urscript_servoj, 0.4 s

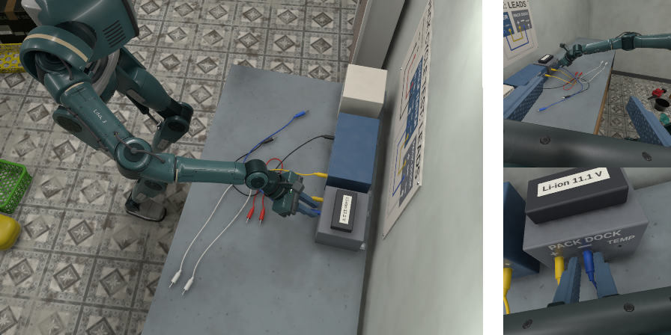R joints 72 37 -84 52 -123 31 31, 744 -342 875, 77 -1 -64, -1 -100 1, 18. L joints 29 40 20 122 -66 89 -33, 372 218 1183, 26 -94 -22, -96 -22 -20, 110. Torso joints 383. Base. Camera 711 -874 2043, -12 47 -88, 97 23 -1
servoj([1.2522, 0.6395, -1.4629, 0.9033, -2.1492, 0.5361, 0.5489]) # right
rq_move(212) # right
servoj([0.5035, 0.6918, 0.3544, 2.1218, -1.1464, 1.5587, -0.5818]) # left
rq_move(0) # left
set_torso([0.383])
set_base([0.000, 0.000, 0.0000])

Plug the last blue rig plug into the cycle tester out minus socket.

servoj([1.2554, 0.6671, -1.4610, 0.9534, -2.1743, 0.5546, 0.5806]) # right
rq_move(198) # right
servoj([0.5029, 0.6916, 0.3550, 2.1227, -1.1462, 1.5586, -0.5814]) # left
set_base([0.000, 0.000, 0.0003])
